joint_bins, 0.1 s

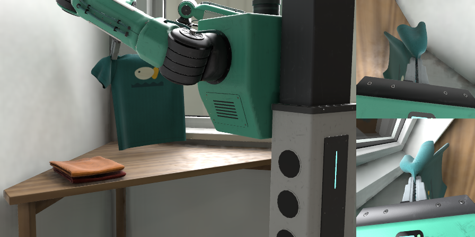R joints 107 29 -86 78 83 -89 -41, 744 -167 389, 42 -1 -91, -91 1 -42, 3. L joints 119 23 -105 76 97 -77 -38, 745 118 387, 42 0 -91, 91 0 42, 3. Torso joints 531. Base. Camera -809 863 347, 82 -55 -12, -56 -83 1

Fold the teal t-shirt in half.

128 128 128 128 128 128 128 0 128 128 128 128 128 128 128 4 128 128 128 128
